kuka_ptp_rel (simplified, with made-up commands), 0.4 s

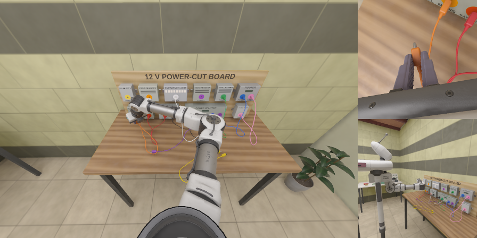R joints 22 89 -89 93 75 -64 30, 814 310 926, 36 36 -86, 70 -71 -1, 13. Torso joints 637. Base. Camera 255 5 1437, 76 4 -65, 6 -100 0

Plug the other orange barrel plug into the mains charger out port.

PTP_REL {A1 1.82, A2 4.40, A3 1.93, A4 3.37, A5 -4.63, A6 -5.10, A7 17.79}
GRIP(0.3)
